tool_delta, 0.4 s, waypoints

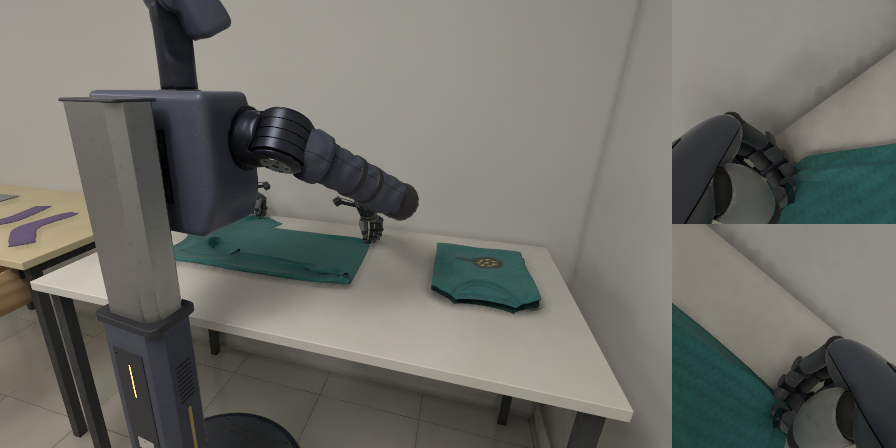R 117 525 1275, 0 100 2, 30 -2 95, 0, tips 16 45 120, 20 59 124, 4 58 123, -12 57 122, -28 59 110. L -320 525 1531, 1 100 3, -30 3 -95, 0, tips 16 -46 120, 20 -60 124, 4 -56 123, -13 -58 121, -28 -60 110. Base. Camera 539, 0 34 94, 100 -1 0

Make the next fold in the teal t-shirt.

R500495505501500500500t503522488i500481493m500491497r500497500l500497500 L499506507499499500500t503478488i499519493m501506499r500503500l500503500 B500500500
